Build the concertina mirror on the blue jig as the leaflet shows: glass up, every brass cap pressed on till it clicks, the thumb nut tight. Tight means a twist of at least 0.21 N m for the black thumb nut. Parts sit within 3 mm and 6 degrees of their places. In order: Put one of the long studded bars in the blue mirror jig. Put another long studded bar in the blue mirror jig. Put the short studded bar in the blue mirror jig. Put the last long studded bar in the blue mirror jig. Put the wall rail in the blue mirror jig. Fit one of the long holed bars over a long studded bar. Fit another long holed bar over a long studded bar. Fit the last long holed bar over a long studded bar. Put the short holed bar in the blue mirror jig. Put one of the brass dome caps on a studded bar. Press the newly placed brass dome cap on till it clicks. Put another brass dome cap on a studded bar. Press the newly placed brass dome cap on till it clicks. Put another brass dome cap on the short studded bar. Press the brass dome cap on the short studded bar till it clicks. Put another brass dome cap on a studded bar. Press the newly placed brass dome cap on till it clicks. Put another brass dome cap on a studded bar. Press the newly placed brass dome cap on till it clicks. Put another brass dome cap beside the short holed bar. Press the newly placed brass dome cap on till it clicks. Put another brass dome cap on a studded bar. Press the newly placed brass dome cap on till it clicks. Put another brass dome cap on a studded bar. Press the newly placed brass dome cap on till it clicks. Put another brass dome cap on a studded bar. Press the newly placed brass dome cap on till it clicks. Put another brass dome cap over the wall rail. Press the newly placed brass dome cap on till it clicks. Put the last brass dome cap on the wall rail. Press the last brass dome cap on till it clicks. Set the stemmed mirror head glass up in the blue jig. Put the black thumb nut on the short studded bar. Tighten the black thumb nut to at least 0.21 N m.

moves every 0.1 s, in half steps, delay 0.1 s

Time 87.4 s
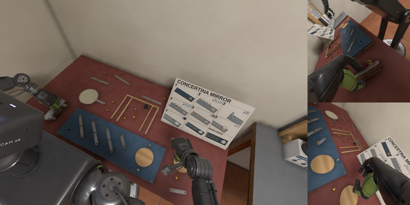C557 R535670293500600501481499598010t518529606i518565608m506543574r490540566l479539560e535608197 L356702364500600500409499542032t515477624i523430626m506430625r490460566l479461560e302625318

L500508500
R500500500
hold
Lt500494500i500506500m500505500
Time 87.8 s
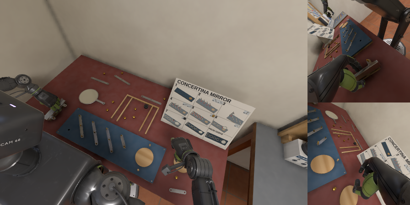C557 R535670293500600501481499598010t518529606i518565608m506543574r490540566l479539560e535608197 L356704364499600500409499542032t515477624i523430626m506430625r490460566l479461560e303624320

hold
Li500506500m500505500
Lt500495500i500506500m500505500
Lt500496500i500501500m500505500
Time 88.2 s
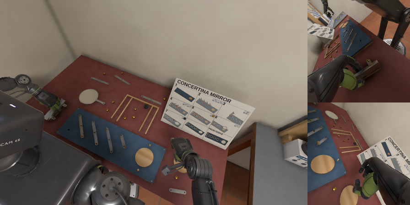C557 R535670293500600501481499598010t518529606i518565608m506543574r490540566l479539560e535608197 L356704364500600500409499542021t515471624i524435626m506435625r490460566l479461560e303624320

Lt500496500m500505500
Lt500499500i500502500m500501500
Lt500495499i500506499m500502499l500500499
Lt501491497i499508498m500504497r500500497l500500497
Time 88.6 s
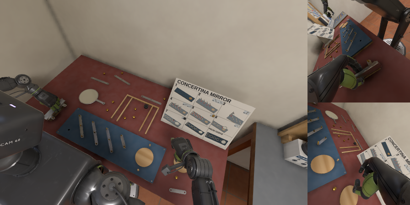C557 R535670293500600501482499598010t518529606i518565608m506543574r490540566l479539560e535608197 L356704364500600500409499542017t515469625i524437626m506437626r490460566l479461560e303624320

Lt501490497m500505498l501500497
Lt501489497i499507498m499506498r500500497
Lr500500497l501499497
hold
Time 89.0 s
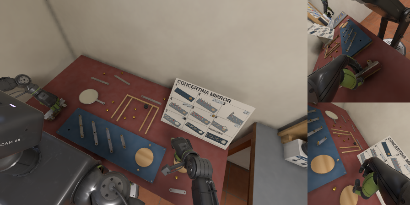C557 R535670293500600501482499598010t518529606i518565608m506543574r490540566l479539560e535608197 L356704364500600500409499542015t515468624i524439626m506439625r490460563l479461557e303624320

Lm500505498r500500497
Lr500500497l500500498
hold
L500492500
